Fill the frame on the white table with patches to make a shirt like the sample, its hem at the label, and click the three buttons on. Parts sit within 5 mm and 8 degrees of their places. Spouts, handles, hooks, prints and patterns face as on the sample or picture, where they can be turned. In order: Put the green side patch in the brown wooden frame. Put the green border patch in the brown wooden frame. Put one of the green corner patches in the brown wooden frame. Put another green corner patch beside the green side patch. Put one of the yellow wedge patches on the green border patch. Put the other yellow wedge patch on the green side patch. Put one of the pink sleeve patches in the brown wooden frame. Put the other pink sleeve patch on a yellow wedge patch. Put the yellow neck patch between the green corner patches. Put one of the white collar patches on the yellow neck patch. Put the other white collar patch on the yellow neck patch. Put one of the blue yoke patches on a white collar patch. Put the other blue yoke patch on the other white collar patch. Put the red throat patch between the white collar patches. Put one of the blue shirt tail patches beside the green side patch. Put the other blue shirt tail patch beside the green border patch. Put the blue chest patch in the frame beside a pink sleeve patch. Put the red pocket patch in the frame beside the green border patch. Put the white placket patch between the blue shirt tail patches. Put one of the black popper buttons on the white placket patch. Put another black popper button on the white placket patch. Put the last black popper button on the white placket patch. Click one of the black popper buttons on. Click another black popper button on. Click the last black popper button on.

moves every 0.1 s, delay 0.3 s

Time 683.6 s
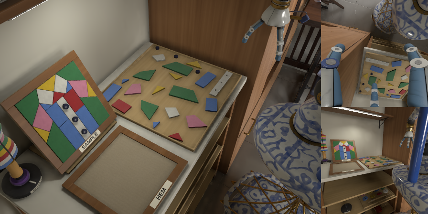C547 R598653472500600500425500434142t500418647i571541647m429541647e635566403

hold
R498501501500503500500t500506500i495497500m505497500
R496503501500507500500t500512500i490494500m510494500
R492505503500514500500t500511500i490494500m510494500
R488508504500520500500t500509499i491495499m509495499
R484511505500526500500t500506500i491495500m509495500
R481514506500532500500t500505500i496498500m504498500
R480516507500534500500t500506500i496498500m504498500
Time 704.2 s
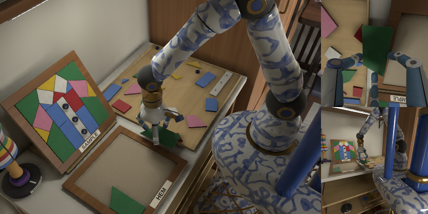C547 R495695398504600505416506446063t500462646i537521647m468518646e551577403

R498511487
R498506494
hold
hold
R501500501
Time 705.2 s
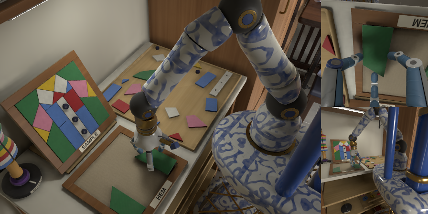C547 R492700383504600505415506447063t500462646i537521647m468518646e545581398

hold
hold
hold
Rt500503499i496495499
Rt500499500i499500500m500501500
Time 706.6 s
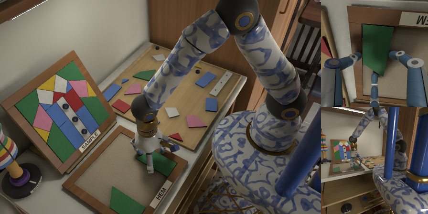C547 R492703384503600504414505449074t500456647i542524647m463521646e544581398

R505500500
R507500499
R508500497
R506500496
R503500498
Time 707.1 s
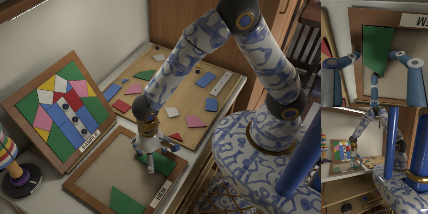C547 R493703384503600504414505449077t500454647i540523647m460523646e545581398

R500498500
R497495501
R497492502499500501500
R499490501498500501500
R500492500498500501500
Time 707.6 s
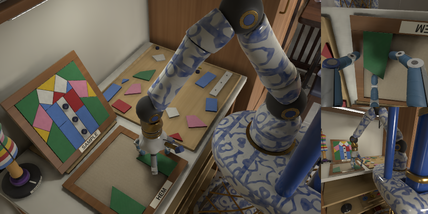C547 R495702383503600504414505449077t500454647i540523647m460523646e546580398

R500496500
hold
hold
R499495506500503500500t500497500i503502500m498501500
R499490513500508500500t500493500i506504500m495503500
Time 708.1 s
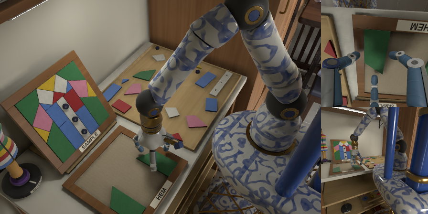C547 R495699383502600502414502449077t500454647i540523647m460523646e548578399

R498490525500515501500t500494500
R497492537500522501500
R496495548500528501500
R495497555500532501500
R495499558500534501500
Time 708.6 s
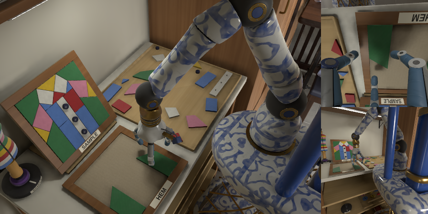C547 R494695391501600502407502464088t500448647i545526647m456526646e552577402

R495500559500535501500
R495501557500534501500
R496503553500531501500
R496507544500526501500
R497510534500520501500
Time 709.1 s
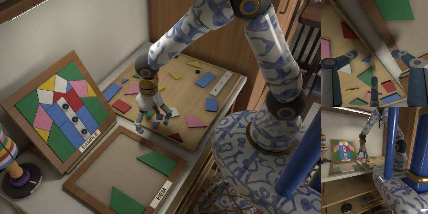C547 R491694422500600500404500527089t500447647i546527647m455526646e550578411

R498511522501513500500
R499511511501507500500
R500507505
hold
R500500500
